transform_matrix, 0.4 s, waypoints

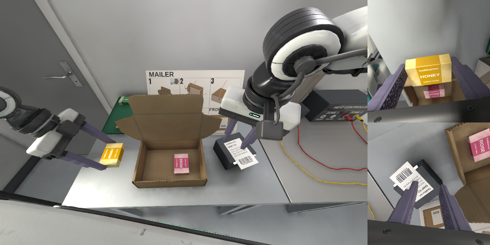R 366 -109 1062, 13 -5 -99, 35 94 0, 40. L 302 306 979, 8 -42 -90, 98 19 0, 81. Base. Head 9 49. Camera 147 12 1369, 65 10 -75, 15 -99 0
right matrix: -0.929 0.346 0.132 0.366 0.343 0.938 -0.048 -0.109 -0.141 0.001 -0.990 1.062; gripper: 0.040
left matrix: -0.176 0.981 0.082 0.302 0.887 0.194 -0.419 0.306 -0.427 -0.001 -0.904 0.979; gripper: 0.081
base: 0.000 0.000 0.000
head: 0.150 0.852

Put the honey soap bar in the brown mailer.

right matrix: -0.929 0.346 0.133 0.366 0.343 0.938 -0.047 -0.109 -0.141 0.001 -0.990 1.062
left matrix: -0.168 0.983 0.079 0.327 0.885 0.185 -0.428 0.162 -0.435 -0.001 -0.900 0.981; gripper: 0.073
